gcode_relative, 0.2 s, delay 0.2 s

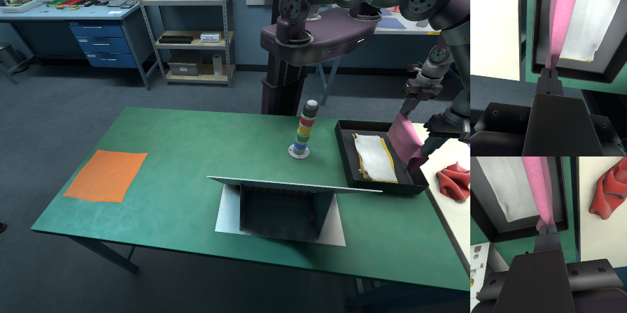R 559 -7 970, 0 0 -100, 65 76 0, 2. L 404 126 969, 0 0 -100, -66 -75 0, 2. Base. Camera 639 -771 1503, -57 31 -76, 52 85 -4

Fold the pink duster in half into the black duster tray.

T1 G91 G1 X-0.6 Y0.0 Z-0.7 A0.0 B0.0 C0.0 S1.3
T2 G91 G1 X0.3 Y0.0 Z-0.8 A0.0 B0.0 C0.0 S1.7
